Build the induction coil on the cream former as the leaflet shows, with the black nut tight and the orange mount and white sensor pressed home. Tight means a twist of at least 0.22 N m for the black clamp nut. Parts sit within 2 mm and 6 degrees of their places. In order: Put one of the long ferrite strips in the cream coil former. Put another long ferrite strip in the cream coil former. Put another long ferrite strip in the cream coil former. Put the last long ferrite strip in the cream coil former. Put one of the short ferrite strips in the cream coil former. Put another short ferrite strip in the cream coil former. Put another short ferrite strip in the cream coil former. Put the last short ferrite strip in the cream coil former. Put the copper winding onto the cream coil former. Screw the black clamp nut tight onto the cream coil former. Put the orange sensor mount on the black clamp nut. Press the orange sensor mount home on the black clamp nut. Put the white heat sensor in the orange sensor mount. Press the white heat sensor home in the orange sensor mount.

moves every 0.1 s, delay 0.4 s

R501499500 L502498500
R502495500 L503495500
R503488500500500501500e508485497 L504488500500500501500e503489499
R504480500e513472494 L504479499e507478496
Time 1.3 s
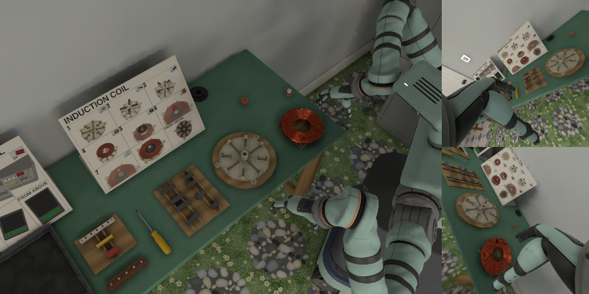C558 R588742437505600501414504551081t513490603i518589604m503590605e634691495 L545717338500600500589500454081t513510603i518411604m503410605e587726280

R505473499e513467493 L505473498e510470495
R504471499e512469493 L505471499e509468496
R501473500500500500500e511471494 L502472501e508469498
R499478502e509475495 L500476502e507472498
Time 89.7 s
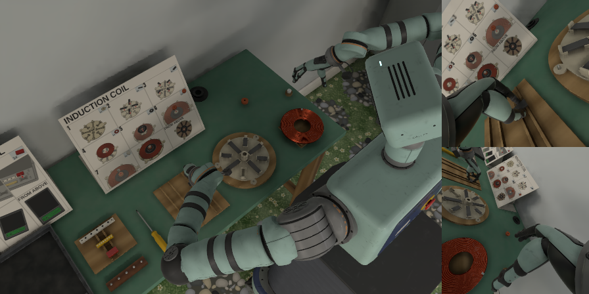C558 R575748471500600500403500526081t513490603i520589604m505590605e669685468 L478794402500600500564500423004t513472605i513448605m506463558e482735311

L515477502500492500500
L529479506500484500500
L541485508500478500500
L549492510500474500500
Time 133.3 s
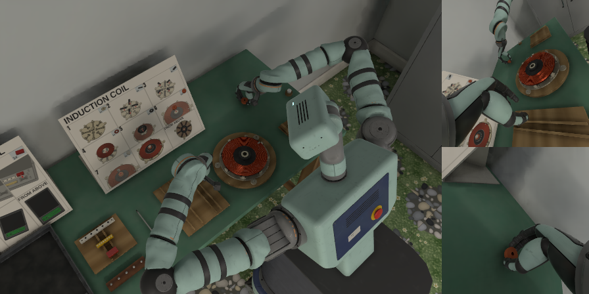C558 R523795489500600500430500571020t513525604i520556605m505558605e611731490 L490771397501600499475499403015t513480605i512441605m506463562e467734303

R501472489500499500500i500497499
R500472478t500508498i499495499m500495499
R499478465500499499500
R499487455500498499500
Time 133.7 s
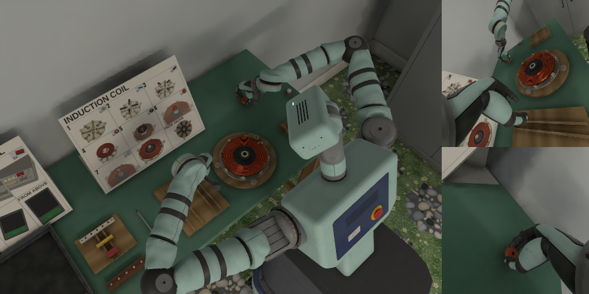C558 R523793489500600500430500571018t513526603i520555605m505556604e611730490 L490771397501600499475499403015t513480605i512441605m506463562e467734304

R499494450500498500500t500510497m500494498
R499497449499498500500t500512497i500495499m500493498
R499498448499498500500t500513496i500494498
R499499448500498500500t501514496m499492497
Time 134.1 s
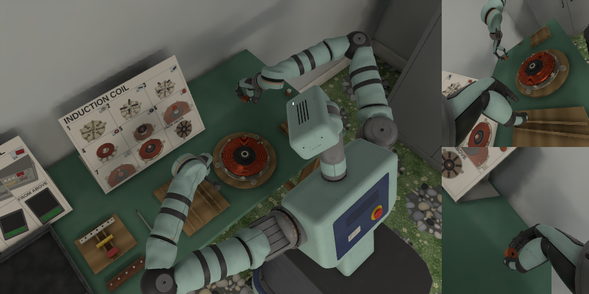C558 R523782480500600500429500570018t513525604i520555605m505556605e610723488 L490771397500600499475499403015t513480605i512441605m506463562e467734303

R499499448500498500500t501514496i499493498
R499499449499498500500
R500499453499498500500
R500500458500498500500
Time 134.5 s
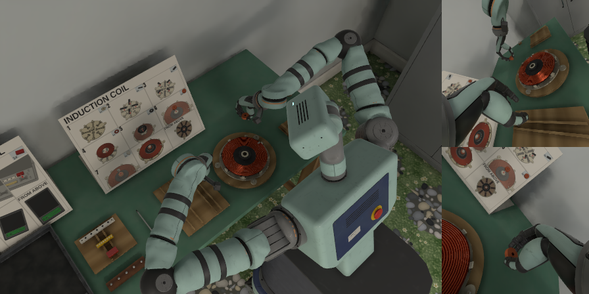C558 R522781457500600500427500568017t513526604i520554605m506556605e599719484 L490771397501600499475499403015t513480605i512441605m506463562e467734303

R500502468
R501504480499499500500
R501502490499499500500t501511497i499496499
R501500497t501512496
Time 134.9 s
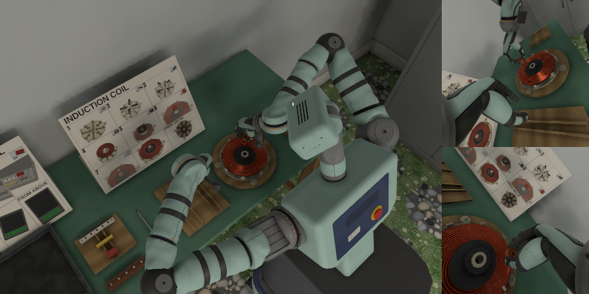C558 R521781433500600500425500566015t513527604i520553605m504556605e581715473 L490771396501600499475499403015t513480605i512441605m506463562e467734304

hold
hold
hold
hold
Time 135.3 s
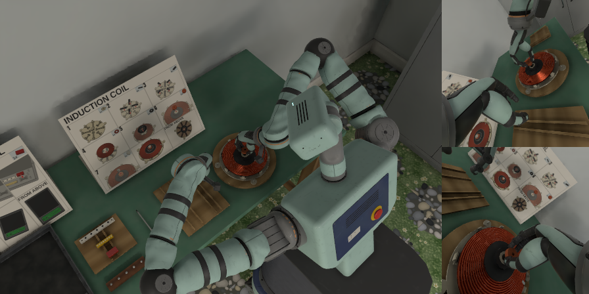C558 R521783425500600500424500565017t513525604i520553605m504556605e576715470 L490771396501600499475499403015t513480605i512441605m506463562e467734304

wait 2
R502499500502500501500
R502500500504499502500
R502501500
R501502500
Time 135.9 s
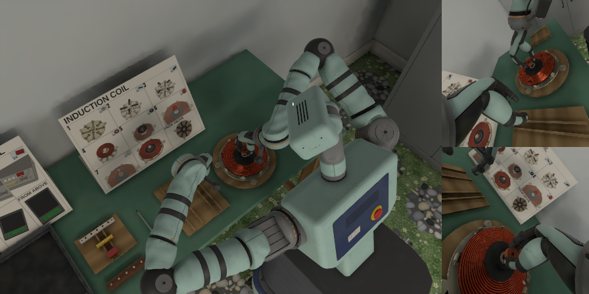C558 R521783425500600500424500565018t513525604i520553605m504557605e576715470 L490771396501600499475499403015t513480605i512441605m506463562e467734304

R501504500t499515496m501491497
R501505500
R501504500
R502504500t500516495
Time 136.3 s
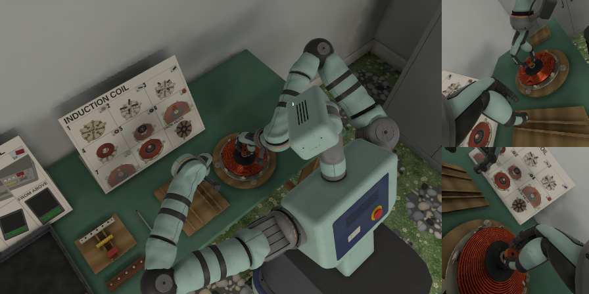C558 R521784425498600503423497564018t513524604i520553605m504557605e576715469 L490771396501600499475499403015t513480605i512441605m506463562e467734304

R502504500
Rt500517495
Ri499495498
hold
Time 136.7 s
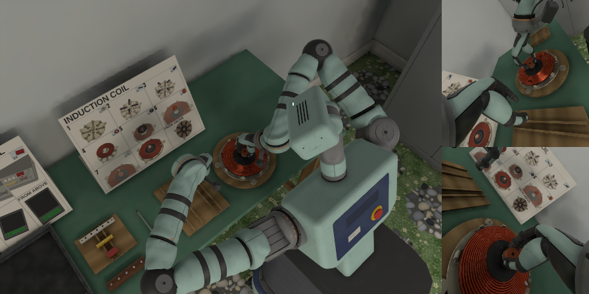C558 R521785425498600503423496564019t513524605i520554605m506556605e575715469 L490771396500600499475499403015t513480605i512441605m506463562e467734303

Rt501513497i499496499m500493498
Rt500504499i500499500m500497499
Rt500499500i500500501m500501500
Rt500498500i500501500
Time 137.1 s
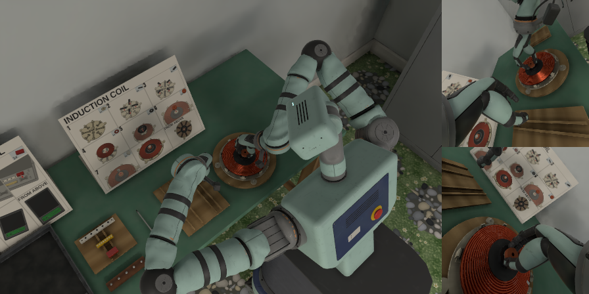C558 R521786425498600503423497564019t512524605i520554605m506557605e574716469 L490771396501600499475499403015t513480605i512441605m506463562e467734304

Rt500498500i500502500m500502500
Rt500498500i500503500m500502500
Rt500494500i500506500m500506500
Rt500492500i499508500m500506500
